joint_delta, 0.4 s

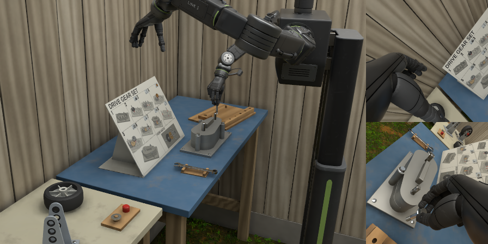R joints 71 79 -108 114 105 -31 -57, 368 -271 139, 0 -1 -100, 31 95 -1, 7, tips 13 31 105, 20 50 105, 5 51 106, -8 35 48, -18 34 44. L joints 127 71 -105 101 102 -71 6, 512 319 504, 0 0 -100, -90 43 0, 81, tips 13 10 103, 18 -89 104, 3 -90 105, -11 -90 102, -24 -88 86. Torso joints 874. Base. Camera 133 1606 782, 19 -91 -37, -98 -21 2

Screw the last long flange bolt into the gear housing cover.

R552356497478414488668493t500508497i499497499m500494497r499501499l500500499 L500501500501500500500500 B500500500
